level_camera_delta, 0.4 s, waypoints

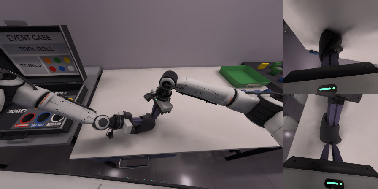R 71 494 277, -13 99 -5, -34 0 94, 13. L 34 513 256, 80 52 29, -51 36 78, 4. Base. Head 5 48. Camera 1366, 0 74 67, 100 0 0

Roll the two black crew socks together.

R496518499500500500500 L501499500501500500497 B500500500
